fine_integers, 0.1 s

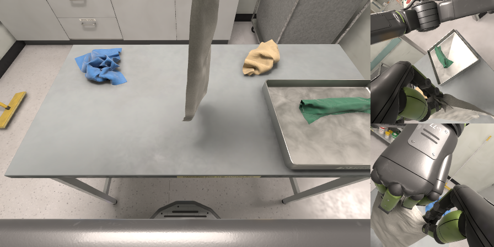R 471 -37 1243, -7 4 -100, -1 100 4, 0, tips 16 34 125, 25 48 125, 7 49 126, -10 43 56, -22 42 51. L 387 -34 1239, 7 -3 -100, -6 100 -3, 0, tips 14 -34 125, 25 -47 125, 7 -49 126, -10 -43 56, -22 -41 51. Base. Head 0 58. Camera 92 -2 1326, 53 0 -85, 0 -100 0
47114,-3684,124337,166,-30753,-653,0,1551,3414,12533,2457,4754,12481,695,4861,12559,-1047,4321,5561,-2202,4175,5095,38665,-3424,123883,-900,30688,-454,0,1355,-3392,12484,2533,-4673,12453,724,-4916,12573,-987,-4278,5584,-2189,-4149,5076,0,0,0,2,10125

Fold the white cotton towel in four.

47110,-3470,124355,168,-30753,-611,0,1833,6648,11135,1876,3429,11858,423,3453,11741,-1068,4355,5532,-2138,4102,5127,38672,-3203,123897,-910,30689,-484,0,1826,-6627,11083,1906,-3430,11931,423,-3499,11720,-996,-4297,5554,-2135,-4114,5122,1,20,0,-3,10124
